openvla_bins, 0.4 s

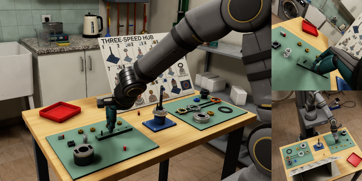R -79 117 795, -12 94 32, -34 -34 88, 0, tips 13 31 104, 14 47 105, 5 37 60. Base. Camera 422, 3 -93 -36

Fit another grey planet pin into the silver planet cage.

146 106 122 128 123 126 2 128 128 128 128 128 128 128 128 128 128 128 128
